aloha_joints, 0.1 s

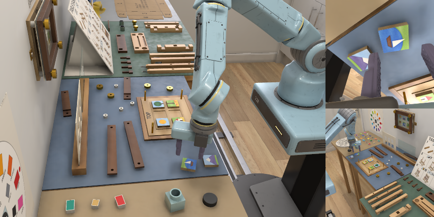R joints 3 54 50 108 -72 55 -6, 484 254 50, 0 0 -100, 94 -34 0, 49. Torso joints 518. Base. Camera 715 882 640, -16 -81 -56, -99 15 6
[0.050, 0.947, 0.874, 1.888, -1.263, 0.964, -0.105, 0.68, 0.518, 0.000, 0.000, 0.000]

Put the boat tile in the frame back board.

[0.046, 0.951, 0.869, 1.888, -1.267, 0.958, -0.093, 0.68, 0.518, 0.000, 0.000, 0.000]
